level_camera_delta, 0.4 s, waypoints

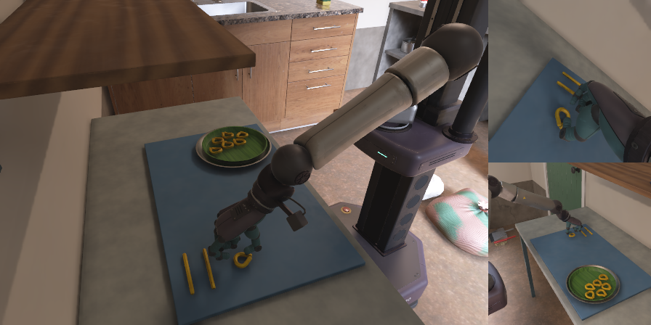R -20 559 431, 0 100 0, -96 0 -27, 18, tips 17 23 107, 17 67 108, 7 43 74, -10 40 66, -22 39 60. Base. Camera 586, 0 59 81, 100 1 0

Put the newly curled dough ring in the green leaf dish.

R500515500500500500492t501504500i500495499m500500500r500500500l500500500 B500500500
